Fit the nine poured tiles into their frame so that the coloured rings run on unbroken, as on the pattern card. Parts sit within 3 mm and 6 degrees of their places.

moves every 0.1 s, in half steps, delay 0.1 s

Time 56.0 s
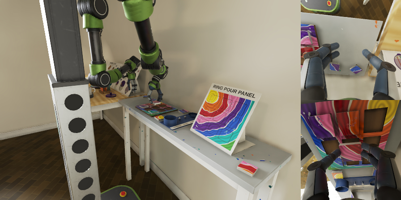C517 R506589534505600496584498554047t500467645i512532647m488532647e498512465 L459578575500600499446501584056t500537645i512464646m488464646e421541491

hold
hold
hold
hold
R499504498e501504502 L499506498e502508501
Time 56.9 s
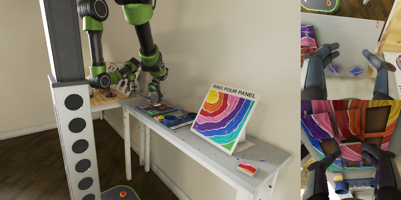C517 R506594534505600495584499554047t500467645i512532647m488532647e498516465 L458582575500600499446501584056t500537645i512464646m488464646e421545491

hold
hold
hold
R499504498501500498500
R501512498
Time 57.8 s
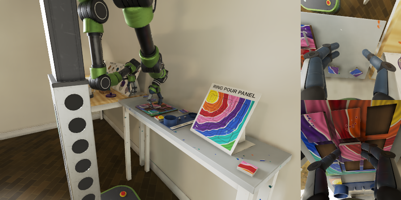C517 R507597534506600496584497554047t500467645i512532647m488532647e498516466 L459583575500600499446501584056t500537645i512464646m488464646e421546491

R499502496
R499500496
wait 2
R499498496
hold
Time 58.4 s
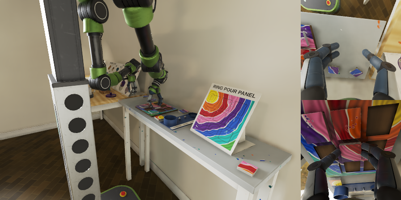C517 R507598534506600496584497554047t500468645i512532647m488532647e498516466 L459583575500600499446501584056t500537645i512464646m488464646e421546491

hold
R499500496
R499502496
hold
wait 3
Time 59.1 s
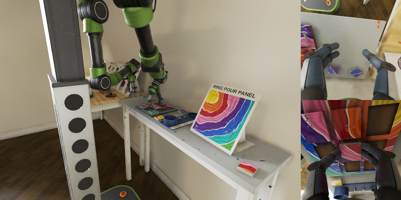C517 R507598534506600496584497554047t500468645i512532647m488532647e498516466 L459583575500600500446501584056t500537645i512464646m488464646e421546491

R499498496
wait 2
R499500498
hold
R499502498
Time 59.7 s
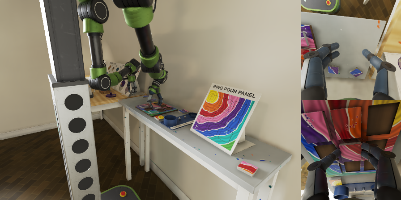C517 R507598534506600496584497554047t500468645i512532647m488532647e498516466 L459583575500600499446501584056t500537645i512464646m488464646e421546491

hold
hold
hold
R499498498
hold
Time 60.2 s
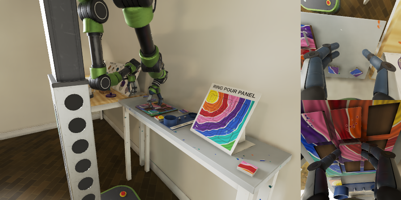C517 R506598534506600496584497554047t500468645i512532647m488532647e498516466 L459583575500600500446501584056t500537645i512464646m488464646e421546491

hold
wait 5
Rt500507499i500494499m500493499
Rt500502500i500498500m500498500
Rt500499500i500501500m500501500
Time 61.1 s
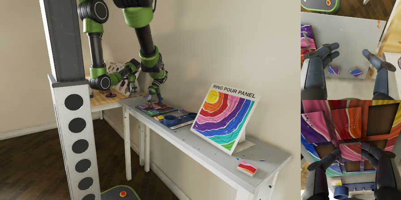C517 R506598534506600496584497554048t500467645i512532647m488532647e498516466 L459583575500600499446501584056t500537645i512464646m488464646e421546491

Rt500498500i500502500m500502500
Rt500497500i500504500m500503500
Rt500497500i500503500m500503500
hold
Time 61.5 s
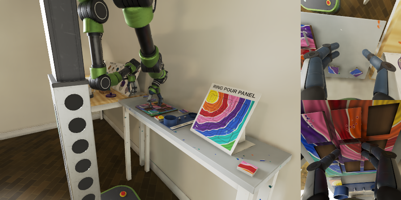C517 R506598534506600496584497554054t500465645i512536647m488536647e498516466 L459583575500600499446501584056t500537645i512464646m488464646e421546491

Rt500498500
Rt500498500
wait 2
R499496496t500501500
R499486496t500501500e501484502 L499486498e500488500
R499470496t500500501e503466505 L499470498e500472500
R501452498e503448505 L499452496e500454500
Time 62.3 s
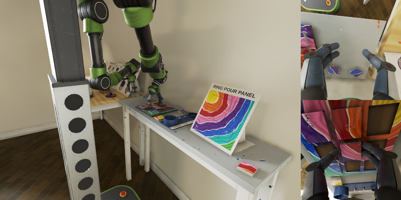C517 R506597534506600496584497554056t500463645i512536647m488536647e498516465 L459582575500600499446501584056t500537645i512464646m488464646e421546491

R499446498i500500499e503442505 L499448496e500448500
R499452498e503448505 L499452496e502452501
R499466496e501462504 L501466498e501466502
Rt500500499m500500499e501480502 Le501484502
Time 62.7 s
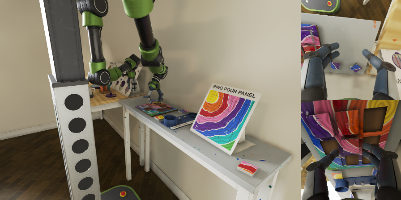C517 R506589534506600496584497554056t500463646i512536646m488536647e498507466 L458574575500600500446500584056t500537645i512464646m488464646e421537491

hold
hold
L499498498
R499498498
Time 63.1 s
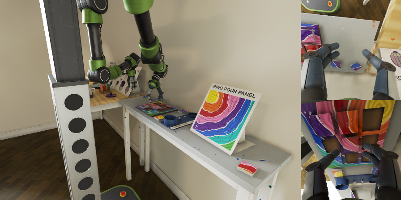C517 R507587534506600496584497554056t500463645i512536646m488536646e498505466 L459572575500600500446501584056t500537645i512464646m488464646e421535491

hold
R498504491502502499500t500497500i500503500m500503500
R499512477508504494500
R497518455514506490500
R496518430521510486500
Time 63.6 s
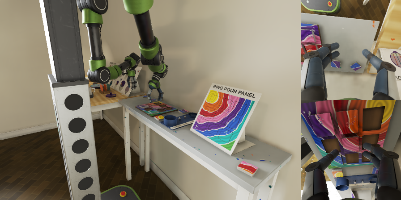C517 R506589532508600498585494553061t500461645i512538646m488538646e496512459 L458572576500600499446501584056t500537645i512464646m488464646e421535491

R497514407524510482500
R499508385527510481500
R503500371525508480500
R508494362520506481500
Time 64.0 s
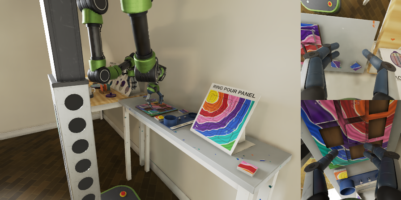C517 R506591519517598510586480547062t500460645i512539646m488539646e491526438 L458572575500600499446501584056t500537645i512464646m488464646e421535491

R512492364515504484500
R517494363510500486500
R520496366506500487500
R524496365504498487500
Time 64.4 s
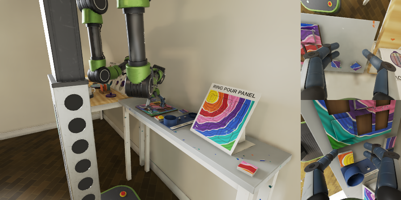C517 R509590493528594520584466542062t500460645i512539646m488539646e483535403 L459572575500600499446501584056t500537645i512464646m488464646e421535491

R529494369502498488500
R538496369499496489500
R543498373497496489500
R550500375497496489500
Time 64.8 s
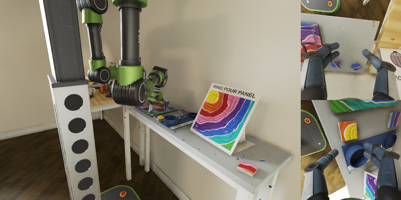C517 R513589472533592522581460542062t500460645i512539646m488539646e477534387 L459572575500600499446501584056t500537645i512464646m488464646e421535491

R556500379495494490500
R561500381494494492500
R565500384492494493500
R566502384492496493500
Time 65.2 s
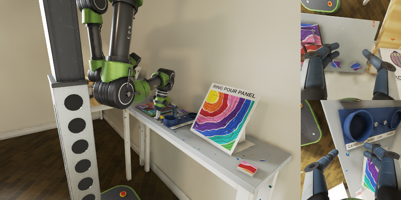C517 R523589451537590522578457546062t500460645i512539646m488539646e466531377 L459572575500600500446500584056t500537645i512464646m488464646e421535491

R570502385491496495500
R572502386491494495500
R574502389489494497500
R575502389488494498500
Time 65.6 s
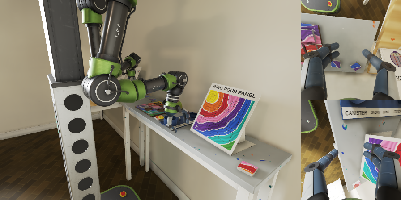C517 R537589428538590519574457551062t500460645i512539646m488539646e453530384 L459572575500600500446500584056t500537645i512464646m488464646e421535491

R579504390487496500500
R579504390486496504500
R581504391484494506500
R583504391484494506500
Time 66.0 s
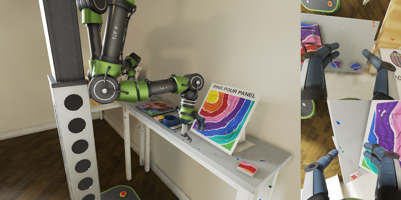C517 R550590408537592514573462557062t500460645i512539646m488539646e459533395 L459572575500600500446500584056t500537645i512464646m488464646e421535491

R585504392485496508500
R588506395486496510500
R592506398485498514500
R597506402484498518500
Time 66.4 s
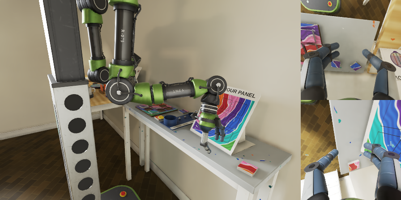C517 R564591390531595508573471562062t500460645i512539646m488539646e477535399 L459572575500600500446500584056t500537645i512464646m488464646e421535491

R598504413485500521500
R592502430485500521500
R576504450488500517500
R548510473492500514500
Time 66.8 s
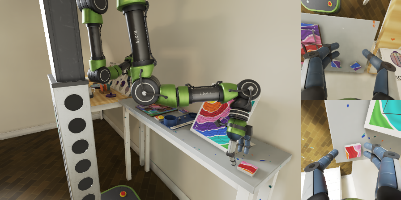C517 R579592376520598502575484564062t500460645i512539646m488539646e495534397 L459572575500600500446500584056t500537645i512464646m488464646e421535491

R522514488497500510500
R507512498498500506500
R501506498
R498502499
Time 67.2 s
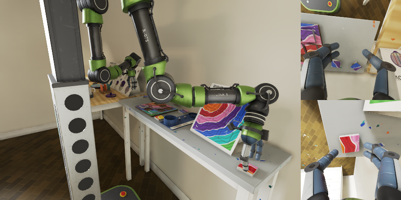C517 R585595372512599498576492565062t500460645i512539646m488539646e506532395 L459572575500600500446500584056t500537645i512464646m488464646e421535491

hold
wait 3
R498500501
R497500503
hold
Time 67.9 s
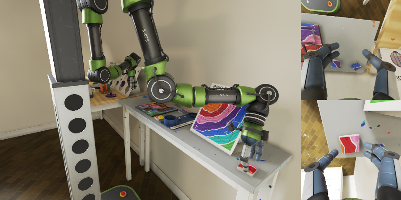C517 R585595372513599498576492565062t500460645i512539646m488539646e506532395 L459572575500600500446500584056t500537645i512464646m488464646e421535491

hold
hold
R499502502502500507500
R499504504504500514500
R499506504505500518500
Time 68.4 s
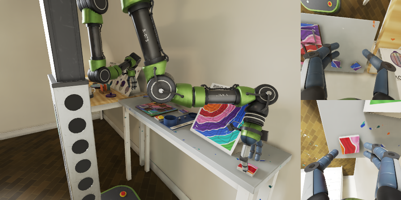C517 R585595373512599498576492565062t500460645i512539646m488539646e506532395 L459572575500600500446500584056t500537645i512464646m488464646e421535491

R497508503505500518500
R497516503
R498522501
R498520501
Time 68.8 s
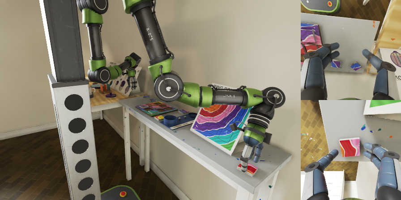C517 R585597373501600501576498564062t500460645i512539646m488539646e512530395 L459572575500600500446500584056t500537645i512464646m488464646e421535491

R498512499
hold
hold
hold
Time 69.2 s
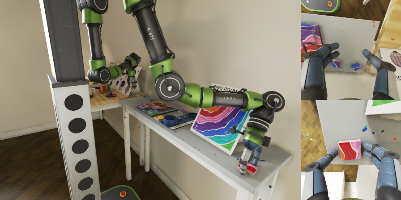C517 R585600374501600501576498564062t500460645i512539646m488539646e513530395 L459572575500600500446500584056t500537645i512464646m488464646e421535491

Rt500504500i500496500m500496500
Rt500505500i500495500m500495500
hold
Rt500505500i500495500m500495500
Rt500505500i500495500m500495500
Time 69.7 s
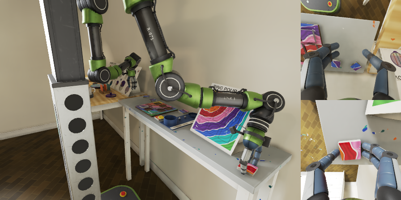C517 R585600374501600501576498564053t500464645i512535646m488535646e513530395 L459572575500600500446500584056t500537645i512464646m488464646e421535491

Rt500505500
Rt500501500i500500501m500500501
Rt500504500i500497500m500497500
Rt500508498i500494499m500494499
Rt500510498i500492498m500492498
R498498499
R498490499499502498500t500510498i500491498m500492498
R498480501498502491500i500492499m500492499
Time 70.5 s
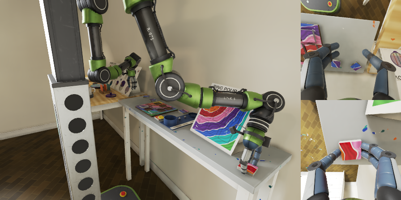C517 R585600374501600501576498564048t500468645i512532646m488532646e513530395 L459572575500600500446500584056t500537645i512464646m488464646e421535491

R493470502498502485500
R486464506499502477500
R469464514502506471500
R452466527507510469500
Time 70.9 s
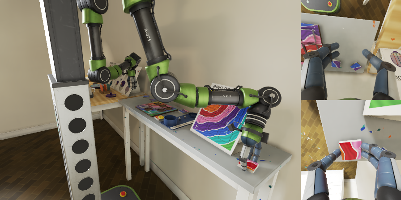C517 R584596374509600500577493563048t500468645i512532647m488532647e507532395 L459572575500600500446500584056t500537645i512464646m488464646e421535491

R439472544512516466500
R431476561514520467500
R430484579516524469500
R430490594518528474500
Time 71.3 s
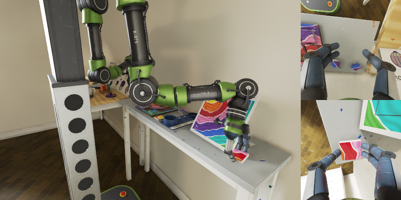C517 R574590383531595504579471554048t500468645i512532647m488532647e482535398 L459572575500600500446500584056t500537645i512464646m488464646e421535491

R431496604520530481500
R435498610521530487500
R439500613521530494500
R442500614520530498500
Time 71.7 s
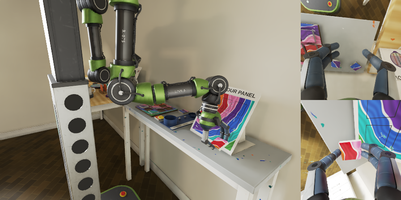C517 R563589402543590507583457535047t500468645i512532647m488532647e466534397 L459572575500600500446500584056t500537645i512464646m488464646e421535491

R446498615520530502500
R448496616520530504500
R452492617519530508500
R454488618518530510500
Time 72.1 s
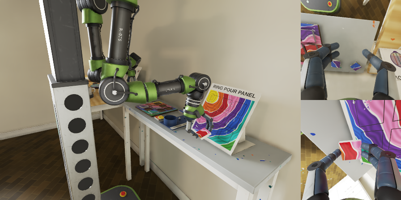C517 R555589420545589508587454517047t500468645i512532647m488532647e463533393 L459572575500600500446500584056t500537645i512464646m488464646e421535491

R458482619515530513500
R459478621514532515500
R463474622514532517500
R465474623513530519500
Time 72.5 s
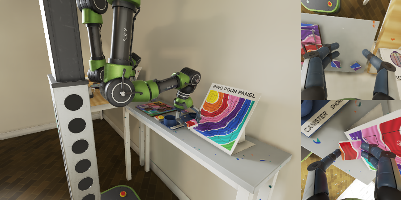C517 R547586441541591507591459495047t500468645i512532647m488532647e467534390 L459572575500600500446500584056t500537645i512464646m488464646e421535491

R467476622511530520500
R469480622509530519500
R469488624509532519500
R470494627507532519500
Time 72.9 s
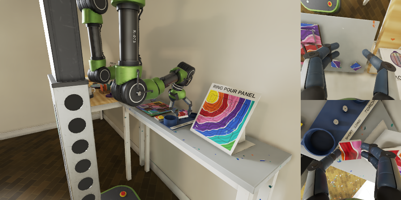C517 R540582465531595505592472473047t500468645i512532647m488532647e480535397 L459572575500600500446500584056t500537645i512464646m488464646e421535491

R470500627507532519500
R470504627507532517500
R470508625506534516500
R470512625506534516500
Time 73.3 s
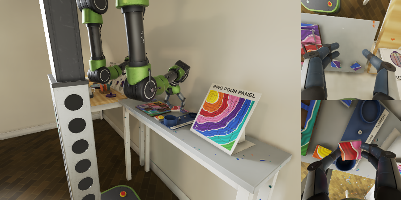C517 R535582484523597503588481456047t500468645i512532647m488532647e487535406 L459572575500600500446500584056t500537645i512464646m488464646e421535491

R470512625504534516500
R470514625504534516500
R472514625504534514500
R472514625502534513500
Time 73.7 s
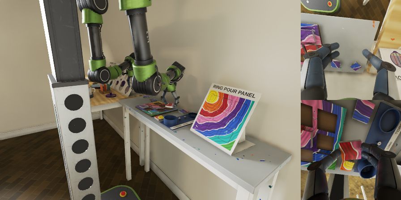C517 R529585509512599501577491436047t500468645i512532647m488532647e495531424 L459572575500600500446500584056t500537645i512464646m488464646e421535491

R472514625502534513500
R473514623500534513500
R475512609501530511500
R480508592502524509500
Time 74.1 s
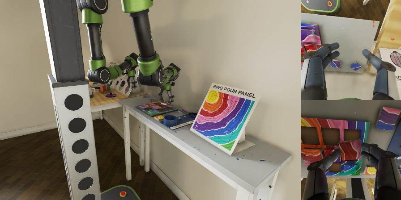C517 R524589531504600498562496422047t500468645i512532647m488532647e499523441 L459572575500600500446500584056t500537645i512464646m488464646e421535491

R488512561503516505500
R495516532501510502500
R497520510
R499516502
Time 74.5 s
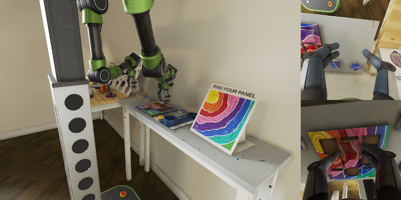C517 R522591541500600498554498416047t500468645i512532647m488532647e500519448 L458572575500600499446501584056t500537645i512464646m488464646e421535491

R501512498
R501506498
hold
hold
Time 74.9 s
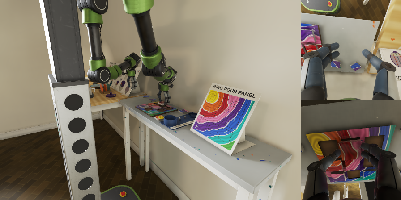C517 R522594542500600498554498416047t500468645i512532647m488532647e501518449 L459572575500600500446501584056t500537645i512464646m488464646e421535491

hold
hold
hold
R500498494
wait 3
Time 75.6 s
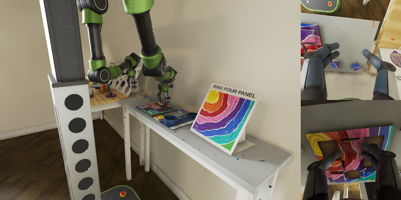C517 R522594541501600499554498416047t500468645i512532647m488532647e501519448 L459572575500600499446501584056t500537645i512464646m488464646e421535491

R499508496
R499516496498500501500
R499518496
R499514498
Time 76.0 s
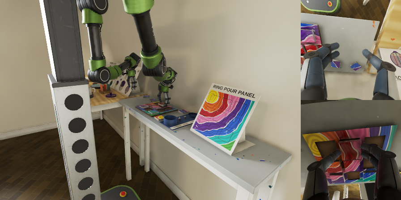C517 R522596541500600497554498416047t500468645i512532647m488532647e501518449 L458572575500600500446501584056t500537645i512464646m488464646e421535491

R499510498
R499506498
hold
hold
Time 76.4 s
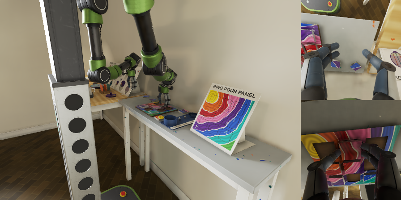C517 R522598541500600497554498416047t500468645i512532647m488532647e501517450 L458572575500600500446501584056t500537645i512464646m488464646e421535491

hold
R499498498
R500496500
R500498500
hold
R499500498
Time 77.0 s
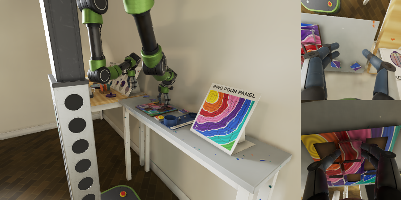C517 R522598541500600497554498416048t500468645i512532647m488532647e501517451 L459572575500600499446501584056t500537645i512464646m488464646e421535491

R499500498
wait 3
Rt500504499i500495499m500495499 Lt500504500i500496500m500496500
Rt500499500i500499500m500499500
Rt500498500i500502500m500502500 Lt500503500i500497500
Rt500498500i500503500m500503500
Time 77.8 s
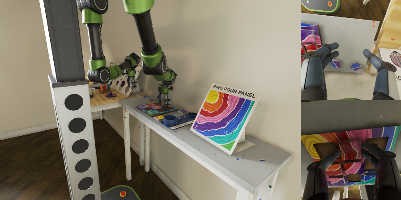C517 R522598541500600497554498416049t500466645i512533647m488533647e501517451 L459572575500600499446501584062t500540645i512461646m488461646e421535491

Rt500498500i500503500m500503500
Rt500498500
Rt500498500
Rt500498500
hold
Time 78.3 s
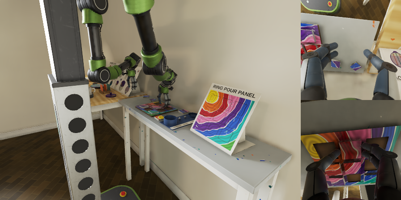C517 R522598541500600497554498416055t500464645i512536647m488536647e501517451 L459572575500600499446501584062t500540645i512461646m488460646e421535491

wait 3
R499492496
R499480496
R500472485
R500470465
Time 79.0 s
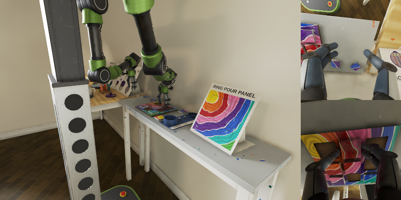C517 R522596541500600497554498416055t500463645i512536647m488536647e501518449 L459572575500600499446501584062t500540645i512461646m488460646e421535491

R501472435500498500500
R501476406
R501478385500498500500 L507502496
R500478375500498500500 L523508501502502501500
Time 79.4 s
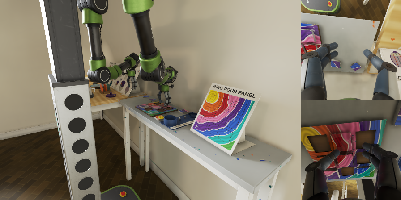C517 R522592530500600498555498416055t500463645i512536647m488536647e497527434 L459572575500600499446501584062t500540645i512461646m488460646e421535491

R500476370500498500500 L545518503
R502476369500498500500 L565526507500504500500
R502478369500498500500 L580534512498506499500
R502480369500496500500 L592538513
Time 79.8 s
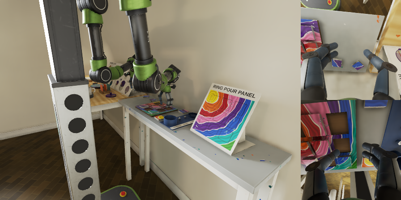C517 R522588510500600499556499417055t500463645i512536647m488536647e492532419 L465575576500600500447500585062t500540645i512461646m488460646e423535494

R500482368 L598542513501506498500
R501484366 L601542512501506498500
R501488366500498500500 L598542513501508498500
R501490366 L598542513
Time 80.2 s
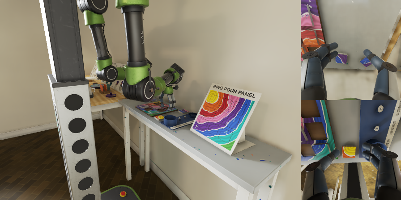C517 R522585487500600499557499418055t500463645i512536647m488536647e483535402 L482583579500600499450501587062t500540645i512461646m488460646e431534502

R501494366500496500500 L592538513499506498500
R500496368 L583532510
R501496373 L560526508501504498500
R501496381498498501500 L533526502
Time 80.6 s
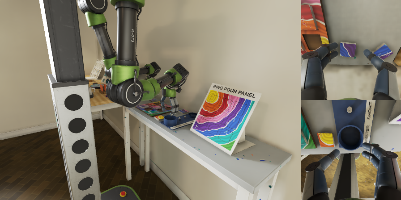C517 R522583461500600500558500419055t500463645i512536647m488536647e468534387 L500591581500600498453502589062t500540645i512461646m488460646e444530511

R500498398 L511522499501502498500
R499500420500498500500 L500514500
R499500448
R500500473 L500502500
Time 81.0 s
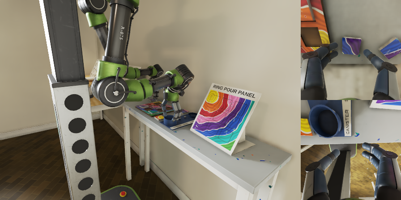C517 R522583444500600501559501419055t500463645i512536647m488536647e458531385 L503594581501600498454502589062t500540645i512461646m488460646e445530511

hold
hold
hold
hold
